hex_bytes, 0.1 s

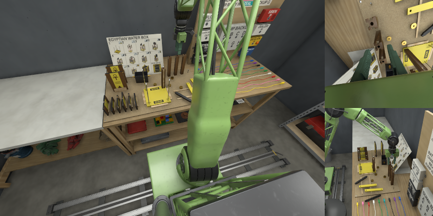R 114 402 807, 0 100 0, 24 0 -97, 42. Camera 599, 0 81 59, 100 0 0

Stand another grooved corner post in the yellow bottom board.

80280084C800800800979
